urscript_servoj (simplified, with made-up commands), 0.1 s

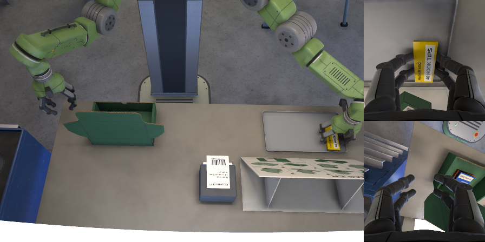R joints 29 -22 69 74 71 -154 -71, 434 -364 980, 13 4 -99, -33 94 0, 39, tips 18 -28 147, 18 28 146, -18 28 147, -18 -28 146. L joints 46 50 4 28 151 97 11, 492 613 838, 2 0 -100, 7 100 0, 40, tips 19 28 146, 18 -27 146, -18 -28 146, -18 28 146. Torso joints 765. Base. Camera 960 51 1898, -45 0 -89, 0 100 0
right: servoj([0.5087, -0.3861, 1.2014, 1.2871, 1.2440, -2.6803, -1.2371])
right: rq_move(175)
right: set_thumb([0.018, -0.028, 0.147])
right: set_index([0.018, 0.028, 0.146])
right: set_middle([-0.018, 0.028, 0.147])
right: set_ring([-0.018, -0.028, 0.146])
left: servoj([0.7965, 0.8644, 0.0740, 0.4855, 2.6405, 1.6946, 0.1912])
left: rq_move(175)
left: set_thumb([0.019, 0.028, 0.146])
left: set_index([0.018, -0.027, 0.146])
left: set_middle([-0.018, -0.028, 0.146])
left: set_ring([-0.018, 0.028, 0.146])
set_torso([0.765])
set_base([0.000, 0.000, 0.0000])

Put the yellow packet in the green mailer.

right: servoj([0.5099, -0.3869, 1.2020, 1.2876, 1.2450, -2.6806, -1.2376])
right: set_middle([-0.018, 0.028, 0.146])
left: servoj([0.7969, 0.7905, 0.1755, 0.5461, 2.5887, 1.8118, 0.1394])
left: rq_move(205)
left: set_thumb([0.019, 0.019, 0.144])
left: set_index([0.018, -0.015, 0.143])
left: set_middle([-0.018, -0.014, 0.143])
left: set_ring([-0.018, 0.014, 0.143])
set_base([0.000, 0.000, 0.0002])
